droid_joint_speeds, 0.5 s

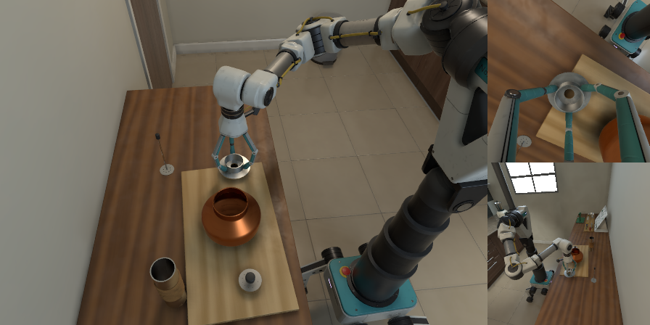R joints 45 53 -57 117 64 -97 -35, 499 -260 45, 0 0 -100, 0 100 0, 57, tips 0 -34 200, 31 18 200, -31 18 200. Torso joints 440. Base. Camera 564 400 822, -9 -64 -76, -99 14 0

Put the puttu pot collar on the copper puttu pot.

[0.01, 0.00, 0.00, 0.01, 0.01, -0.01, 0.00, 0.78, 0.000, 0.034, -0.009, -0.043, -0.025, -0.015, 0.042, -0.024, -0.013, 0.000, 0.000, 0.000, 0.000]
